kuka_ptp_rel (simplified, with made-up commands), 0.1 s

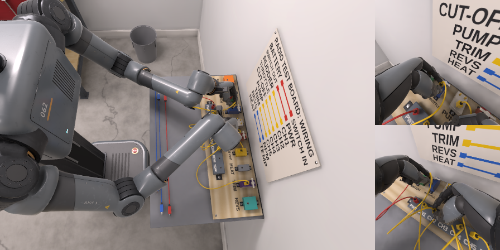R joints 36 12 -29 82 45 -75 41, 605 32 67, -39 48 -79, 92 22 -33, 0, tips 13 36 123, 24 56 125, 6 45 63, -14 43 56. L joints 24 13 -30 90 -10 -74 110, 674 109 84, 44 -43 -79, -55 -82 14, 0, tips 14 -37 123, 24 -58 125, 6 -45 64, -14 -43 56. Torso joints 715. Base. Camera 418 -299 850, 7 38 -92, 100 -7 5

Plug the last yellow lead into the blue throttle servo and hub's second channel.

R: PTP_REL {A1 -0.77, A2 0.01, A3 0.44, A4 0.47, A5 0.36, A6 1.07, A7 -0.77}
R: GRIP(0.1)
L: PTP_REL {A1 0.06, A2 -0.14, A3 0.50, A4 0.03, A5 0.84, A6 0.04, A7 -0.16}
L: GRIP(0.3)
